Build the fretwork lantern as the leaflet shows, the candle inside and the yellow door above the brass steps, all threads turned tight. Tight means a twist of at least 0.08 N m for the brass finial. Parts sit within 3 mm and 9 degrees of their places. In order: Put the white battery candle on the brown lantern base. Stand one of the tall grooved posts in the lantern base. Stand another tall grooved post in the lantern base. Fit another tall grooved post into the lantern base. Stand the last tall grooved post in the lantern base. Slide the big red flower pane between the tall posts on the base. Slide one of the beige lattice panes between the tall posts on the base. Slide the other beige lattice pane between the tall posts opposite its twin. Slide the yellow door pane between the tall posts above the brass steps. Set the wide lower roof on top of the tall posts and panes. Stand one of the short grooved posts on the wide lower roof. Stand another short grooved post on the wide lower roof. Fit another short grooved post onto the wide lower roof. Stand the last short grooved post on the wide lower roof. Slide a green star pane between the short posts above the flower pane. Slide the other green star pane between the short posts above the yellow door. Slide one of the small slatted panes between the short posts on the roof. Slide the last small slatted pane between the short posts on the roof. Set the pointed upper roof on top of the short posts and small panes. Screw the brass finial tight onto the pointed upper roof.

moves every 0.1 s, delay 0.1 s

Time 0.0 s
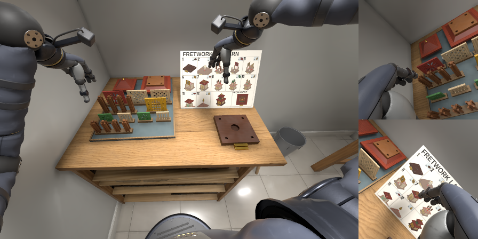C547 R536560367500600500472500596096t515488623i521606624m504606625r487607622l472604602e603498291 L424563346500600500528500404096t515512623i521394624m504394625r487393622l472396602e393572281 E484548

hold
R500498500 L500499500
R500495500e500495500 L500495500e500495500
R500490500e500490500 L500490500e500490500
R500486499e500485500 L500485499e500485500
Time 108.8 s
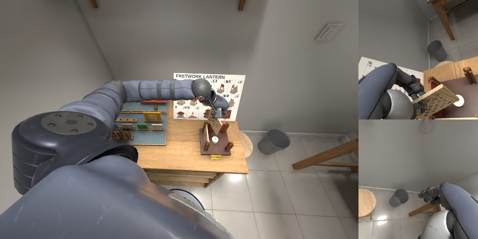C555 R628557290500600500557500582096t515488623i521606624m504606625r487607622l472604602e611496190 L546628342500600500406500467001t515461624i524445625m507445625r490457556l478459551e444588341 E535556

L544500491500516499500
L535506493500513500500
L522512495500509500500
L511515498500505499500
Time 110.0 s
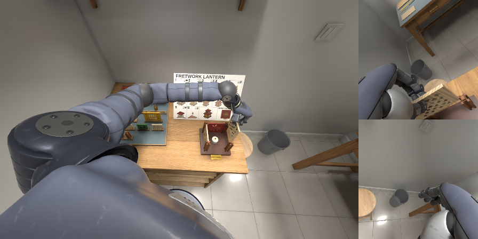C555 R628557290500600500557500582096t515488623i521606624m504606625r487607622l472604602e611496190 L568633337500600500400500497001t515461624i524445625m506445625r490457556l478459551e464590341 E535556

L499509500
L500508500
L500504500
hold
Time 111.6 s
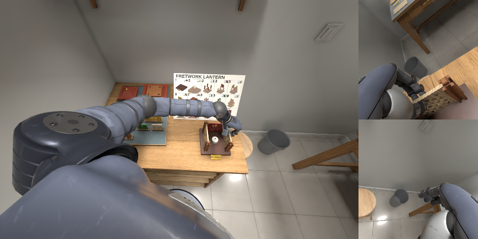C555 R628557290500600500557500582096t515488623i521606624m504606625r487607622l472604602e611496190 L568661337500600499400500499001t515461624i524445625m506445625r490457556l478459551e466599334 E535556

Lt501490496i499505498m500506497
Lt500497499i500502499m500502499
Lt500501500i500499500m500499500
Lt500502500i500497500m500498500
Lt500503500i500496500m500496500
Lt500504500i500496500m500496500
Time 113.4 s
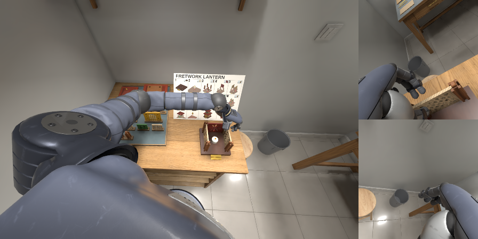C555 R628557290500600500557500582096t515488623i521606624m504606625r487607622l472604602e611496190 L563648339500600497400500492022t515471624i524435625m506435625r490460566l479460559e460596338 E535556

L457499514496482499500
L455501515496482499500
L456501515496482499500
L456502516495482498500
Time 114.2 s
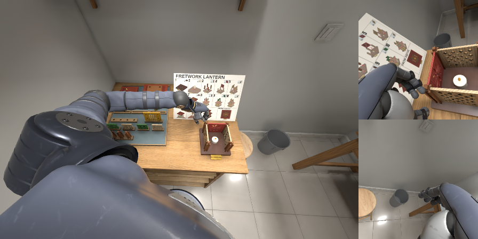C555 R628557290500600500557500582096t515488623i521606624m504606625r487607622l472604602e611496190 L526648352510599487418501442022t515471624i524435625m506435625r490460566l478461560e424592333 E535556

L455501515497481497500
L455502515497482497500
L455502515497482497500
L456501515497482497500
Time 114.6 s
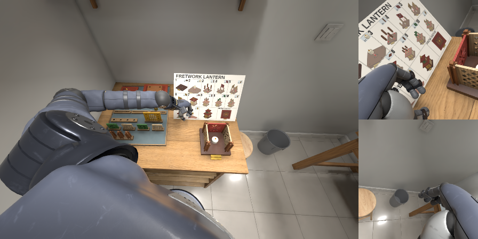C555 R628557290500600500557500582096t515488623i521606624m504606625r487607622l472604602e611496190 L507649358518597486437500422022t515471624i524435625m506435625r490460566l478461560e409584327 E535556

L456501514497482496500
L455501514498482496500
L455502514498482496500
L455502514498482496500
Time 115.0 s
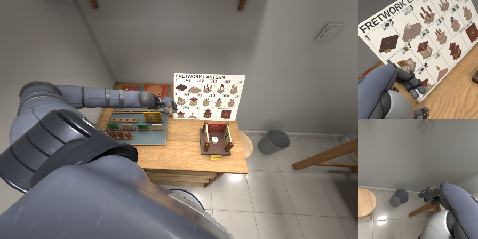C555 R628557290500600500557500582096t515488623i521606624m504606625r487607622l472604602e611496190 L488649364527596489460500408022t515471624i524435625m506435625r490460566l478461560e397573322 E535556

L455502514499481496500
L455501514499481496500
L457502514499482496500
L461506513499484496500
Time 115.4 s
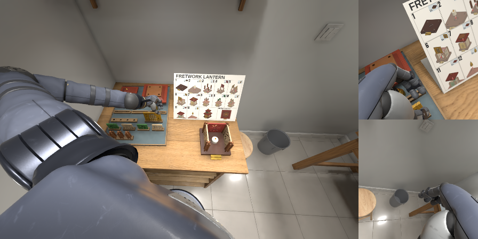C555 R628557290500600500557500582096t515488623i521606624m504606625r487607622l472604602e611496190 L469650371535594496487500401022t515471624i524435625m506435625r490460566l478461560e391559319 E535556

L468510510500486497500
L478514506500490498500
L489516503500495499500
L495511501
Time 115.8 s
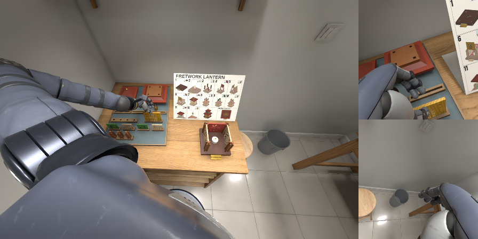C555 R628557290500600500557500582096t515488623i521606624m504606625r487607622l472604602e611496190 L457655375539592502504500400022t515471624i524435625m506435625r490460566l478461560e391554320 E535556

L499504500500499500500
hold
hold
L500508500
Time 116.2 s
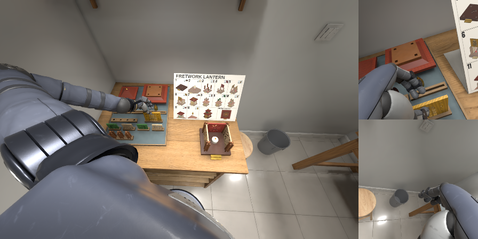C555 R628557290500600500557500582096t515488623i521606624m504606625r487607622l472604602e611496190 L457657375539592502505500400022t515471624i524435625m506435625r490460566l478461560e391557319 E535556

L500516501e501516498
L500519501e502521497
L500516501e501518496
L499511499e501510498
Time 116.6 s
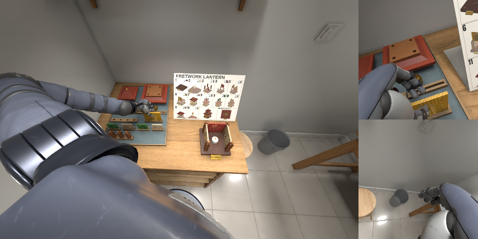C555 R628557290500600500557500582096t515488623i521606624m504606625r487607622l472604602e611496190 L457663375539592502505500400022t515471624i524435625m506435625r490460566l478461560e391563318 E535556

Le501504500
hold
L500500499t500496500i500504500m500504500
Lt500495500
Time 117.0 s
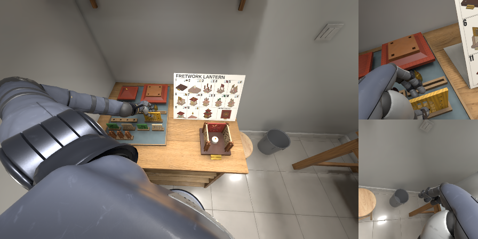C555 R628557290500600500557500582096t515488623i521606624m504606625r487607622l472604602e611496190 L457664375539592502505500400021t515471624i524435625m506435625r490460566l478461560e391565317 E535556

Lt500495500i500505500m500504500
Lt500496500i500505500m500504500
Lt500496500i500505500m500504500
Lt500496500i500505500m500505500
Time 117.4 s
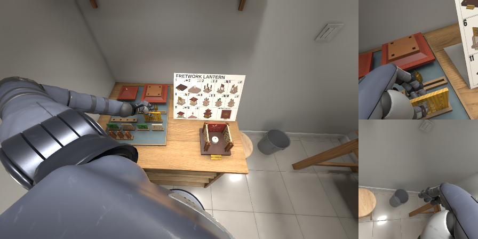C555 R628557290500600500557500582096t515488623i521606624m504606625r487607622l472604602e611496190 L457664375539592502505500400009t515465624i524441625m506441625r490460566l478461560e391565317 E535556

Lt500496500i499505500m500505500
Lt500496500i499505500m500505500
Lt500498500i500502500m500501500
Lt501492497i499502498m500502498r500500499l501499499
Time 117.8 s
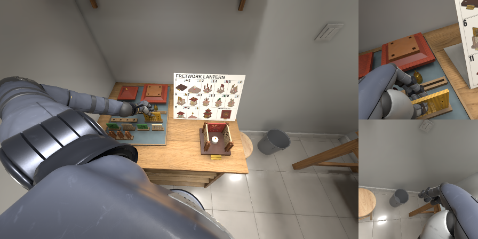C555 R628557290500600500557500582096t515488623i521606624m504606625r487607622l472604602e611496190 L456664375539592502505500400003t515464625i524446626m506445626r490460566l478461560e391565317 E535556

Lt501487495i499504498m499504497r500500497l501500497
Lt501485494i498506497m499506496l501500497
L500499500t501487495m499507497r500500497l501500497
L500493500i499507497r500500497l501499497
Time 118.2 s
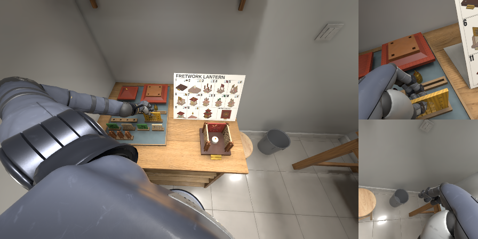C555 R628557290500600500557500582096t515488623i521606624m504606625r487607622l472604602e611496190 L456664375539592502505500400001t515461624i523445625m506444625r490460563l479461557e391565317 E535556

L501485500
L504478498r500500497l500500498
L509473494i498506498l500500498
L521472488t502486495r500499497l500500498
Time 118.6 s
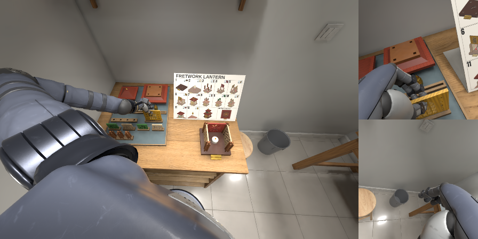C555 R628557290500600500557500582096t515488623i521606624m504606625r487607622l472604602e611496190 L458657375539592502505500400001t515462624i524446625m506445625r490460559l479460554e391560318 E535556

L534474481
L542478477
L544482476r499499499l500499499
L545485475
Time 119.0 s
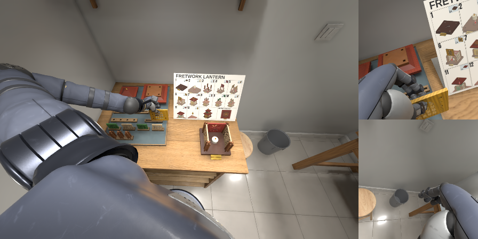C555 R628557290500600500557500582096t515488623i521606624m504606625r487607622l472604602e611496190 L472647366539592502505500400001t515461624i523445625m506445625r490459557l479460552e391557320 E535556

L545485475
L545485476t502487496r500499499l500499499
L545485476e522547501
L546485475e529548502
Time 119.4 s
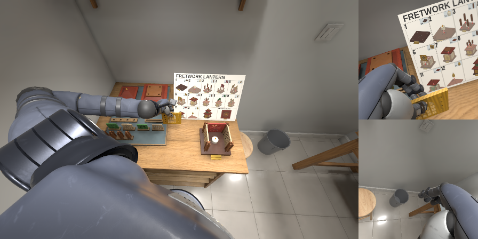C555 R628557290500600500557500582096t515488623i521606624m504606625r487607622l472604602e611496190 L492641356539592502505500400001t515461624i523445625m506445625r490458556l478459551e395575318 E535556

L546484475e536548503
L545484475e543546503
L545485475e548543503
L545485475e554538503
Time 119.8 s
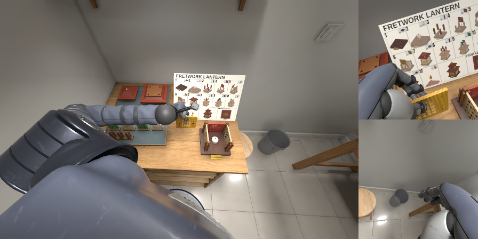C555 R628557290500600500557500582096t515488623i521606624m504606625r487607622l472604602e611496190 L511634345539592502505500400001t515461624i523445625m506445625r490458556l478458551e410595319 E535556

L545485475e557533502
L545485475e560527501
L545485475e561521500
L546488475t501487495i499507497r500499500e561516497
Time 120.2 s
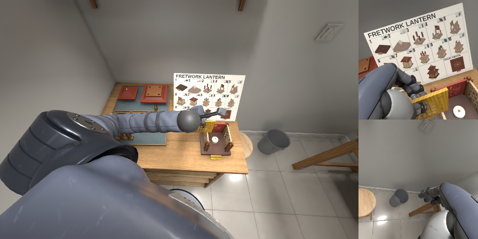C555 R628557290500600500557500582096t515488623i521606624m504606625r487607622l472604602e611496190 L531627334539592502505500400001t515461624i523445625m506445625r490458556l478458551e435610320 E535556

L545492476e558512494
L540502478e546509491
L532512482e531507489
L519518489e514506491
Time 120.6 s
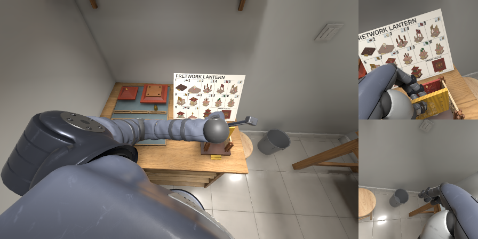C555 R628557290500600500557500582096t515488623i521606624m504606625r487607622l472604602e611496190 L549626324538592502505500400001t515461624i524445625m506445625r490457556l478458551e459616318 E535556

L508519495e501505494
L502512498
hold
hold
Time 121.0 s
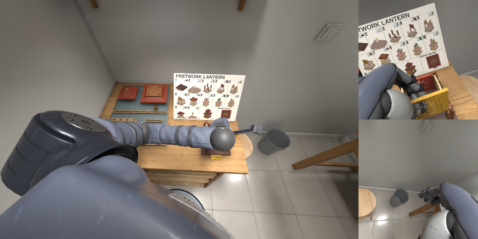C555 R628557290500600500557500582096t515488623i521606624m504606625r487607622l472604602e611496190 L553632322539592502505500400001t515461624i524445625m506445625r490457556l478458551e463617315 E535556

hold
L499502501501501499500
L498505502502503499500
L498507502
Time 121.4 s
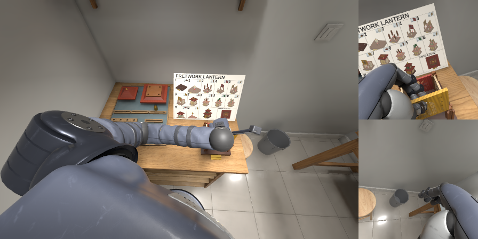C555 R628557290500600500557500582096t515488623i521606624m504606625r487607622l472604602e611496190 L552633323539592502504501400001t515461624i524445625m506445625r490457556l478458551e461617315 E535556

L498508501502501500500
L499510500
L500510500
L500506500
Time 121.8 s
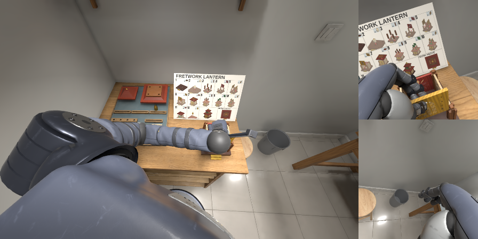C555 R628557290500600500557500582096t515488623i521606624m504606625r487607622l472604602e611496190 L552637323539592504502503400001t515461624i524445625m506445625r490457556l478458551e459618315 E535556

L500502500
hold
hold
L500510500
L500522500t500487496m500507497
